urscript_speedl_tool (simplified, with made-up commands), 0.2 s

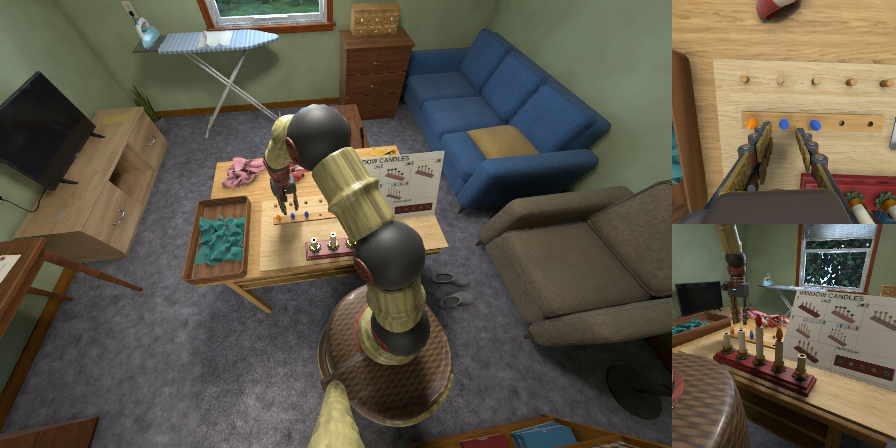R -200 813 577, 0 100 1, 98 0 21, 38. Camera 925, 0 86 52, 100 0 0

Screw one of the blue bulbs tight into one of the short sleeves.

speedl(in_tool([0.001, 0.004, 0.053, 0.00, 0.00, 0.00]), a=5)
rq_move(182)
